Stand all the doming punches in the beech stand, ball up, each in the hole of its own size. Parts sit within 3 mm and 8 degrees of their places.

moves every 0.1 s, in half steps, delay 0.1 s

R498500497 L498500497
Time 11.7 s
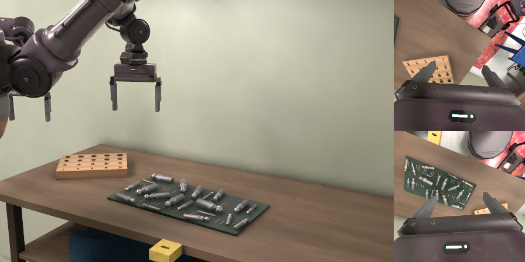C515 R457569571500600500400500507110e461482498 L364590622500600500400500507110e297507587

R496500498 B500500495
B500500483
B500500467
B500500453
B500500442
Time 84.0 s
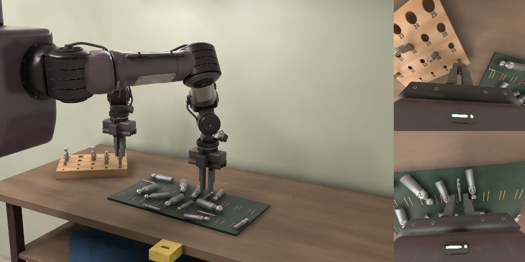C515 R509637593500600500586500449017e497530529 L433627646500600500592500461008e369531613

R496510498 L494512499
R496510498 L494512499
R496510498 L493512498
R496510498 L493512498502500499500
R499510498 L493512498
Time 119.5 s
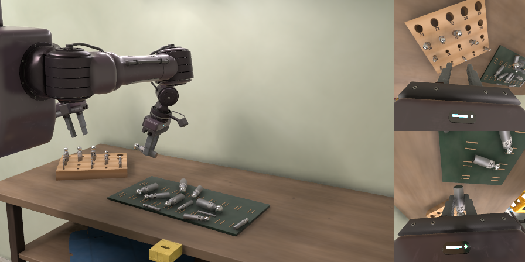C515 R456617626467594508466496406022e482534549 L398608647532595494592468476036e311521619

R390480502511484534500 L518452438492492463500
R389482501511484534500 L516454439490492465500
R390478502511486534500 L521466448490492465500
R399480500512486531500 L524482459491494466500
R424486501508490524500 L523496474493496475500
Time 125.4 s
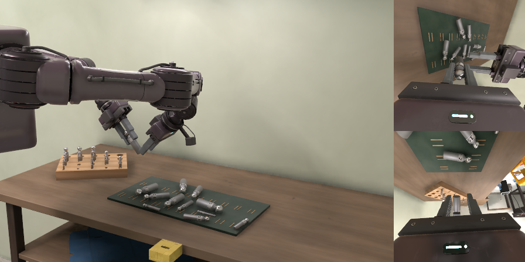C515 R460608601442575532457505410036e482540508 L448603612556575465563434459022e334531641

R498528501504468476500 L448508573514506517500e506476501
R500528500502468476500 L447508572515506519500e513480500
R500526500502470476500 L445508573515504519500e511482501
R498528501504470476500 L445510573515504519500e514486502
R500528503504470476500 L445508573515506519500e517484502
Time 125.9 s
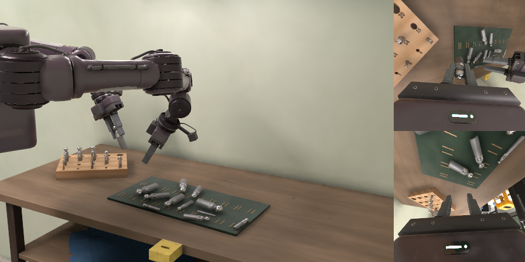C515 R461615602453586518487514402036e477534519 L434605632540587473571452449022e332527640

R500528503503470478500 L447508575515506519500e524484502
R500526503503470478500 L447508575515506519500e524482502
R500526503503470475500 L445508573515504519500e528482501
R500526503503470475500 L445506573515504519500
R500526503503470478500 L447506575515506519500
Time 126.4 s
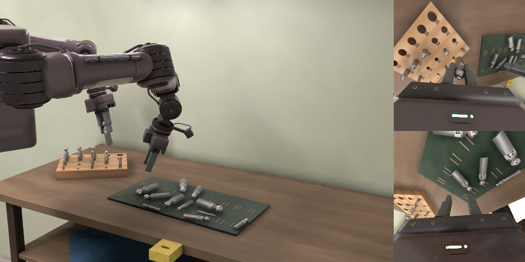C515 R461623602469594510520516403036e471531526 L420607653522596484575473440022e334523640

R501526504503470478500 L447506575515506519500
R502526506503470478500 L450508572515504519500
R501526504503470478500 L450512567514504517500
R501524504504468476500 L461526551511504514500
R501524504504468476500 L475540532507502509500
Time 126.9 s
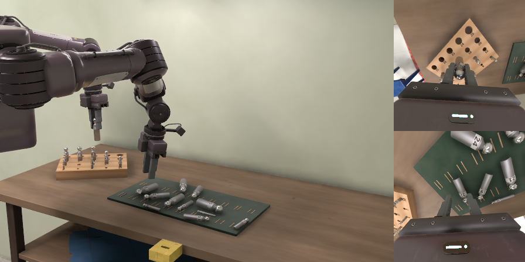C515 R462630603487599506550511414036e465530532 L406609672504600496575494434022e340521640

R501524504503472478500 L487552515
R501522504501474479500 L494558505
R501516504502480483500e497504502 L497546500
R498510504503488490500e508512494 L499528498
R497506500502494496500 L499512498
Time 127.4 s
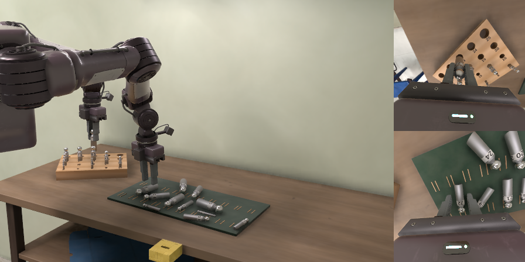C515 R463635604504600507571502429036e461529535 L403621677500600499575500433022e343525641

hold
hold
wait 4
R498502501
hold
hold
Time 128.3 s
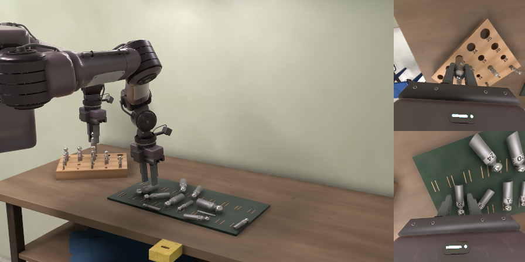C515 R463636605507599508574501432036e462531535 L403624677500600500575500433022e344526641

hold
R497502500 L496504501e507492499
R497506500499500498500 L496508501
R497508500 L497510500
R498510501 L497512500502502499500
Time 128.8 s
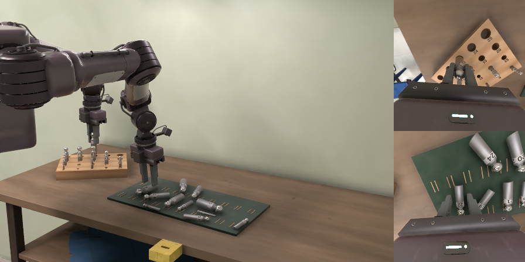C515 R463637605507599508574500432036e462531535 L403625677500600500575500433022e344526641

R498510501 L497510500
R497508500 L497510500500500500500
R497508500 L497512500
R498510501e508512494 L498512501
R497510502e509516493 L498512501e507512502
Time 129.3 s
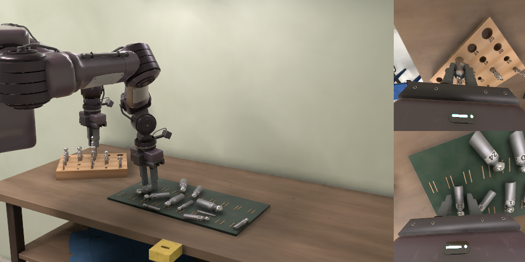C515 R463639605508599508574500432036e461532536 L403628677500600500574500433022e345527641

R497508500e511514494 L496510501
R499508498 L496510501
R497510500 L498512501
R497510502 L498512501
R497508502 L498510501
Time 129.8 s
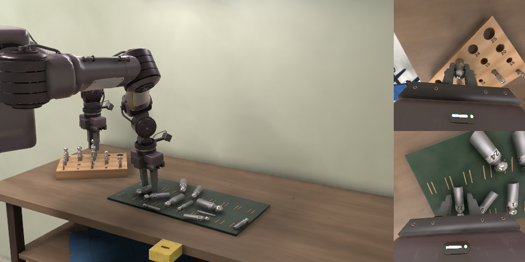C515 R463641605508599508574500432036e461536536 L403631677500600500574500433022e345530641

R497506500 L496506501
hold
hold
R498500501500500500464 L498502501500500500510
L498502501500500500508
hold
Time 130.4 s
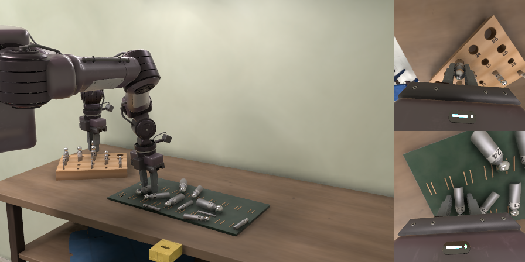C515 R463642605507599508574500432036e461536536 L403632677500600500574500433022e345530642

hold
hold
hold
hold
hold
R497490500 L497492500
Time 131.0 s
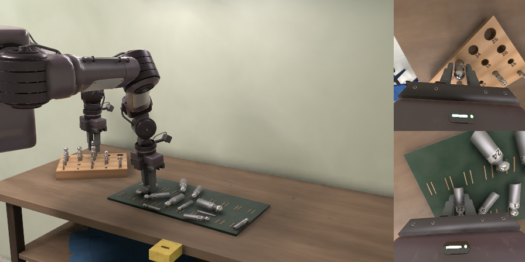C515 R463642605507599508574500432021e461536536 L403632677500600500574500433030e345530642

R497478500500502500500 L497478500
R497466502498506504500 L497458500
R493460501497514510500 L498444497
R493464501498522514500 L506442485498498497500
R493474501498528517500 L517452469494498492505
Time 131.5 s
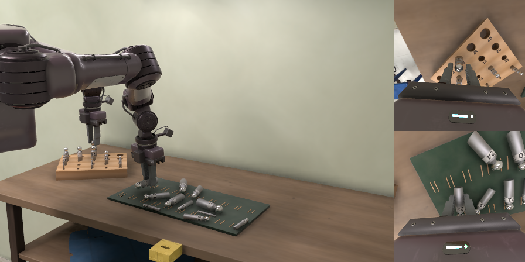C515 R463636605504600507570502428021e462533535 L403623676500600500574500433030e343527641

R494480499498532520500 L527466453490498487500
R494480499498532520500 L536478442488496484500
R492480499498530520500 L539480436488496484500
R492480499496532521500 L538480435486496483500
R492480499496532521500 L539480436486496483500
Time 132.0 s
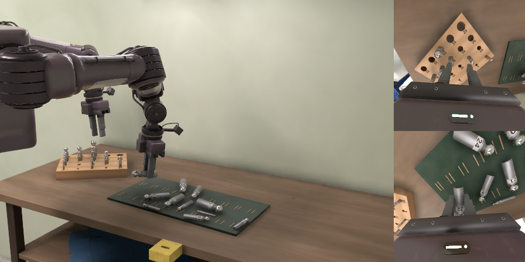C515 R462629604488599506545511411021e466534532 L411613663512599492575486436035e336525641

R490480497498530520500 L538480438486496483500
R492480499498532520500 L539480436486496483500e494498499
R493480498498532520500 L538480435486496483500
R493478498498532520500 L538478435486496483500
R492478499498532520500 L539478436486496483500
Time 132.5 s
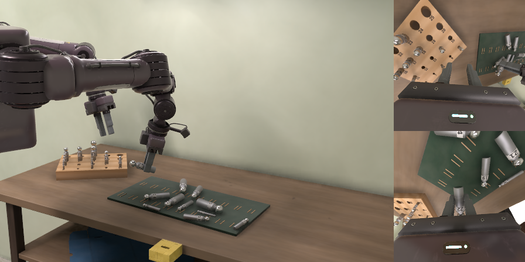C515 R460624604471595510513514402021e470536527 L423607645528594481574466442035e332526640

R490480500498530520500 L538480438486496483500
R492480499499530521500 L538478438486496483500
R494478499499532521500 L538478438486496483500
R494478499496532521500 L539478436486496483500
R493478501496530521500 L539478436486496483500e512500503
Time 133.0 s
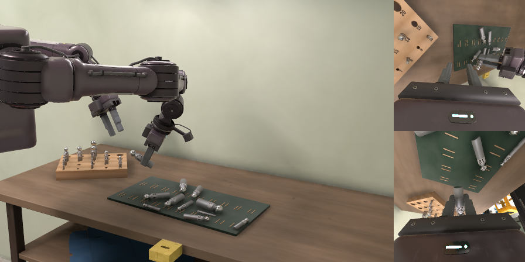C515 R459618603457588519480511403021e476540520 L435601627543585471569448450035e329529640

R492480499498530520500 L537478440488496484500
R493480501498530520500 L535486445489496483500
R494480499499528518500 L534498453489496483500
R496484501498522514500 L527508469490496487500
R496492501499514508500 L515512483494498492500
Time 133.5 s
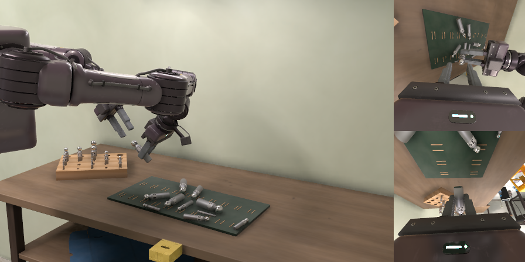C515 R458612603448580531452502412021e480545511 L446596611557574464562433460035e330531640

L505508494
R496498501
hold
hold
L503510498
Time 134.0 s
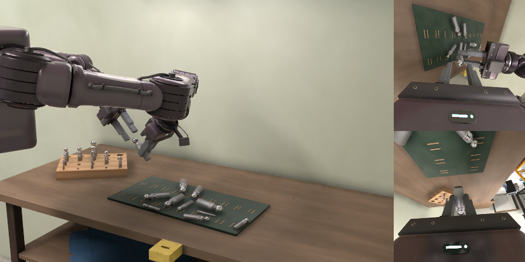C515 R458611603447578533446500416021e481546509 L449598609560571462560429462035e331532640

L512518493
L523530487
L529538482
L523532484499500498500
L514522492
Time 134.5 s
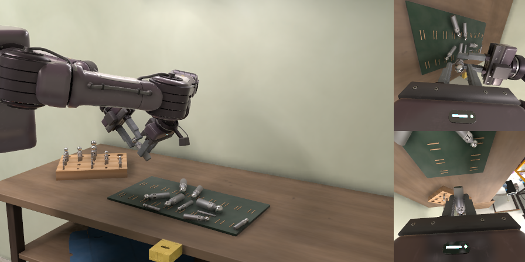C515 R458611603447578533447500415021e481546509 L454604606560571462560429462035e338535641

L505512496
hold
hold
L497500500500500500465
L497500500
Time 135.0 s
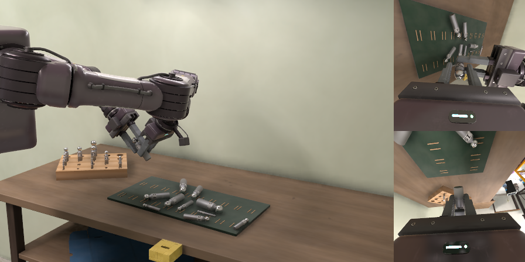C515 R458611603447578533447500415021e481546509 L456607605560570462559429462035e341536641

hold
hold
hold
hold
R496502501500500500510
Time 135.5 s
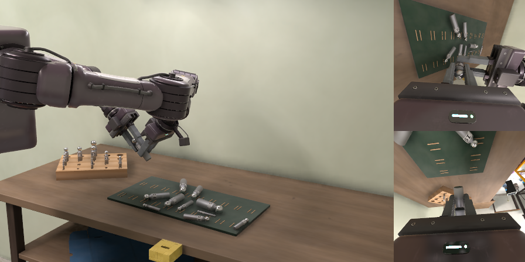C515 R458611603447578533447500415021e481546509 L456606605560570462560429462021e341536641

R496502501500500500508
hold
hold
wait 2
R499500498 L496498501
R502496496 L489492506
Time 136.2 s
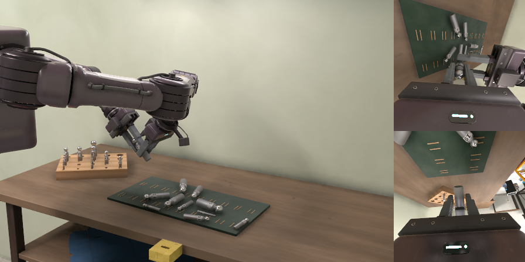C515 R458611604447578533447500415029e481547509 L456607605560571462560429462021e341536641

R505490494 L480486513500500500500
R515486486499500498500 L462482532504502505500
R523488477496498495500 L442482553509502511500e476472498
R530502464494496489500 L429490568512504516500
R534518453493494485500 L422502579516506521500
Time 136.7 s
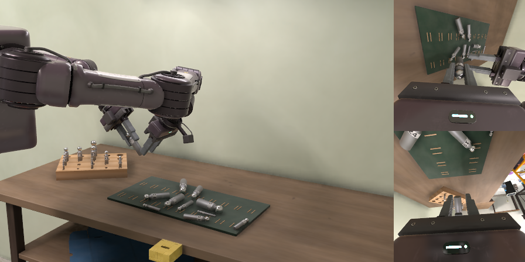C515 R462608600448579532447500415029e482544507 L449603611556574464562433460021e334533641

R537530446491492482500 L420510586517506522500
R538532445491492479500 L419510588517506522500
R539534446491492479500e513482472 L416508588517506525500
R540534444491492482500e513470472 L416506588517506525500
R540532444491492482500e511476471 L416508588518506524500
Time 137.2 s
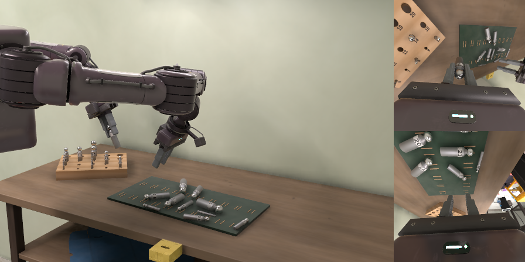C515 R473615586461589523453502412029e485541500 L428604634538589474571454447021e327529639

R538532445490492480500 L416508588518506524500
R538532445491492479500 L418506590518506524500
R540534444491492479500 L418506590518506524500e514484502
R540532444490492480500 L418506587518506524500e517484502
R539530446490492480500 L421508584518506524500e517484502
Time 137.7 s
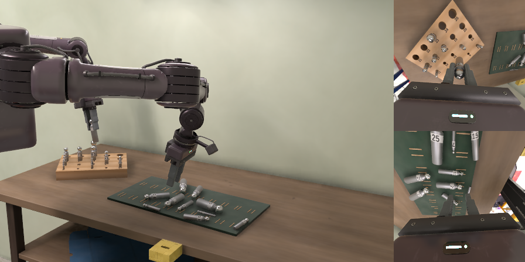C515 R484624570477597512460502408029e487537493 L406606658516598488575480437021e326525639

R538532448491492482500 L433524573515506519500
R537534450492492481500 L449540555511504514500
R532538457492492481500 L469560532507502509500
R524538466492494483500 L487570513
R514530479494496489500 L494560502
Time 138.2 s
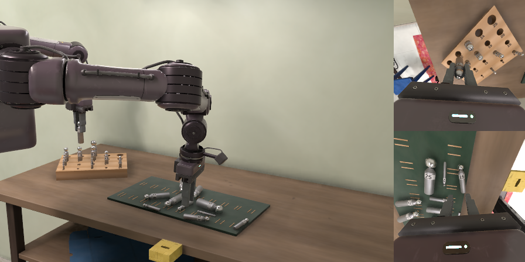C515 R495633556494600503468501405029e488537488 L391614675500600500574499433021e329526639

R507520489497496492500 L496538501
R502510496 L497516500
L497506500
hold
hold
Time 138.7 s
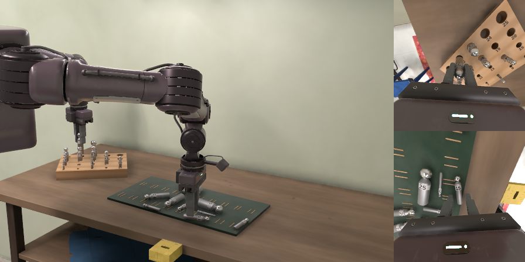C515 R498638553500600500471500404029e488539488 L391624675500600500574500433021e330528640

hold
R496502501 L498504501
R497506500 L498508501
R497508500 L497512500
R498506501500498500500 L497512500
R498506501 L496512501
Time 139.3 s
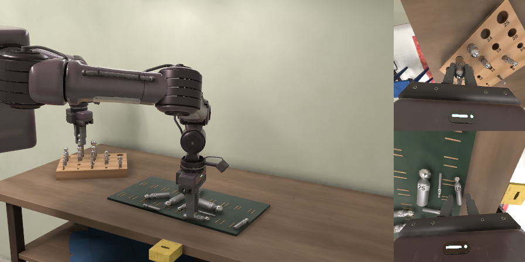C515 R498639553500600500471500404029e488539488 L391625675500600500574500433021e331529640

R497506500 L496512501
R496506501 L497512500
R496506501 L498512501
R497506500 L498512501
R498506501 L497510500
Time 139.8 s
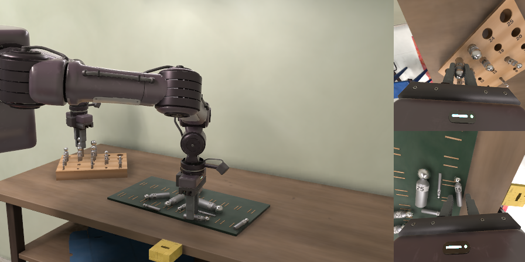C515 R498641553500600500472500404029e488540489 L391628675500600500574500433021e332530640

R498506501 L497510500
R496506501 L498512501
R496506501 L497512502
R497504500
L498504501
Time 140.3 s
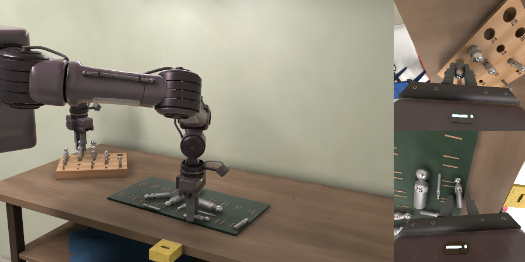C515 R498642553500600500472500404029e488541489 L391631675500600500574500433021e332531640

R497500500500500500471 L498504501500500500510
L498502501500500500508
hold
hold
hold
